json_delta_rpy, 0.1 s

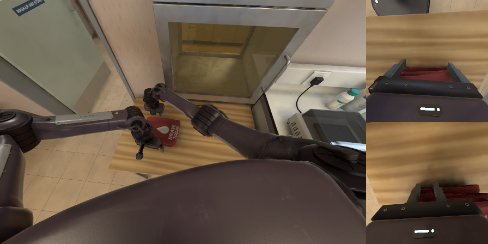R 618 30 67, 16 -1 -99, -40 -92 -5, 34. L 385 89 79, 0 0 -100, 47 88 0, 110. Base. Camera 123 -16 741, 50 -13 -86, -26 -97 0

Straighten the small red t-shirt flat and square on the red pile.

{"right": {"position": {"x": -2.0, "y": 0.3, "z": -0.4}}, "left": {"position": {"x": 1.4, "y": -1.0, "z": -0.1}}}
